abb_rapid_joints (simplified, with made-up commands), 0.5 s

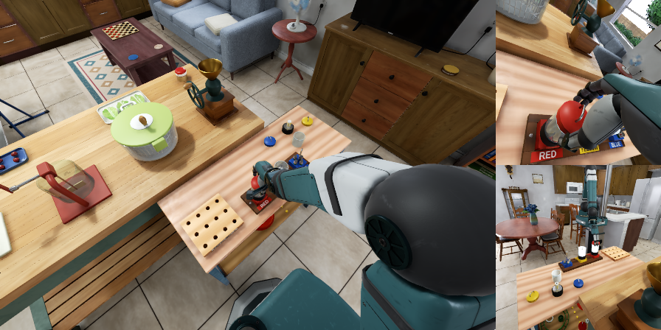R joints -66 26 126 -11 9, 246 473 140, -7 8 -99, 51 86 3, 62, tips 14 8 124, 24 85 126, 6 85 125. Torso joints 726. Base. Head 50 57. Camera -15 227 805, 35 42 -84, 77 -64 0
MoveAbsJ [-66.3,26.4,125.5,-11.1,9.1], v10, fine, tool0;
g_MoveTo 62.0;
Set_thumb [14.2,8.2,124.1];
Set_index [23.8,85.0,125.8];
Set_middle [6.2,85.4,125.0];
Set_torso [726.4];
Set_base [0.0,0.0,0.0];
Set_head [50.0,57.0];

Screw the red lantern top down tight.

MoveAbsJ [-70.4,27.0,131.1,-26.6,-44.9], v150, fine, tool0;
g_MoveTo 52.4;
Set_thumb [14.6,14.5,124.1];
Set_index [23.8,82.0,124.8];
Set_middle [6.2,80.4,125.0];
